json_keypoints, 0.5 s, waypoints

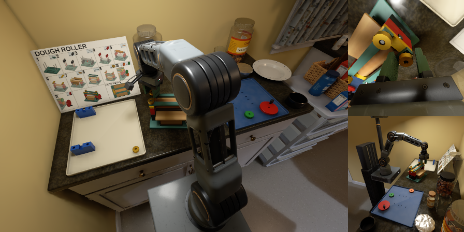R 523 74 147, 0 0 -100, 77 63 0, 37. Base. Camera 12 142 602, 59 -20 -78, -32 -95 0
{"arm": {"points": [522.4, 73.7, 266.7, 500.9, 55.6, 146.7, 545.0, 91.8, 146.8]}, "base": [0.0, 0.0, 0.000]}

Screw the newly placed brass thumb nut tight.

{"arm": {"points": [522.7, 73.8, 266.7, 521.8, 64.0, 146.7, 524.2, 83.9, 146.8]}, "base": [0.1, 0.0, 0.000]}
